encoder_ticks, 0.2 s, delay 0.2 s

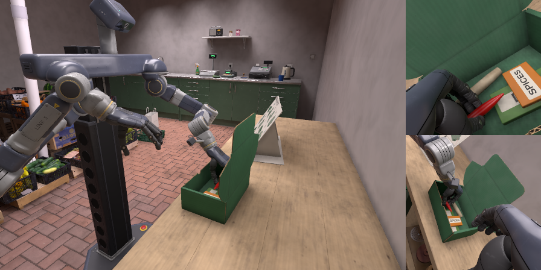R joints 78 63 -53 130 92 -88 -3, 358 -197 240, 12 12 -99, 69 70 17, 76, tips 15 1 124, 21 92 126, 4 92 125, -12 93 122, -27 94 107. L joints 34 58 -92 101 24 -72 73, 510 47 32, 4 -14 -99, -100 0 -4, 11, tips 16 -31 125, 21 -57 127, 5 -57 125, -13 -53 122, -28 -53 109. Torso joints 560. Base. Camera 807 -645 503, -45 83 -34, 88 48 1
2934,2764,1451,3524,3093,1045,2019,76,15,1,124,21,92,126,4,92,125,-12,93,122,-27,94,107,2439,2706,1000,3192,2321,1227,2877,11,16,-31,125,21,-57,127,5,-57,125,-13,-53,122,-28,-53,109,560,0,0,2048

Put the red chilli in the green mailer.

2934,2764,1450,3523,3093,1045,2018,76,15,1,124,21,92,126,4,93,125,-12,92,122,-27,94,108,2441,2695,991,3184,2307,1239,2879,16,15,-28,125,21,-60,126,5,-60,125,-13,-56,122,-28,-56,109,559,0,0,2048
